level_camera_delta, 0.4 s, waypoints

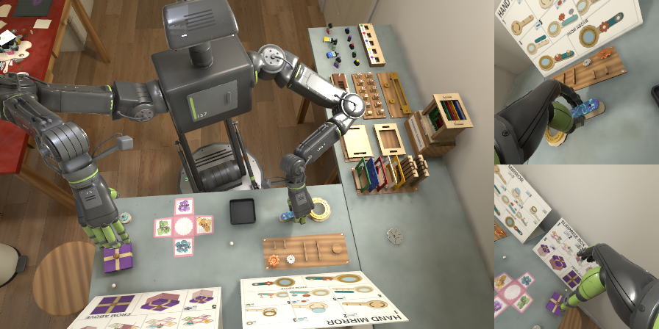R -292 719 204, 0 100 1, 33 1 -94, 96, tips 15 -12 123, 21 106 124, 4 106 125, -13 107 122, -28 104 102. L 182 1099 328, 0 100 0, -37 0 93, 20, tips 15 -28 124, 23 -62 126, 7 -64 125, -10 -43 56, -22 -42 51. Base. Camera 1940, 1 90 43, 100 -1 0

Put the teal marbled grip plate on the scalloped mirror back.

R500499501500499501500 L499503500500500500485t501493498i499505499m500503499r500500500l501502501 B500500500
